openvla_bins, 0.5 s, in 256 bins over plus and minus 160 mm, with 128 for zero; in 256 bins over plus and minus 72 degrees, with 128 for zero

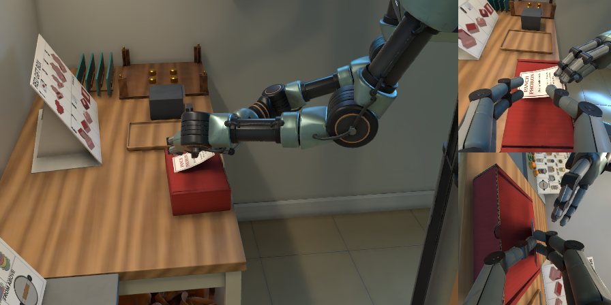R -41 -14 1478, -74 56 -37, -37 -80 -46, 0, tips 0 -6 144, 12 6 146, -12 6 146. L -97 -15 1406, -13 13 98, 99 -8 14, 34, tips 0 26 145, 12 -25 146, -12 -25 147. Base. Camera 834, 0 -87 -50

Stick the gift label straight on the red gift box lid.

129 132 131 128 128 128 0 128 128 128 128 128 128 128 128 128 122 132 168 128 128 129 70 128 128 128 128 128 128 128 128 128 128 128 128
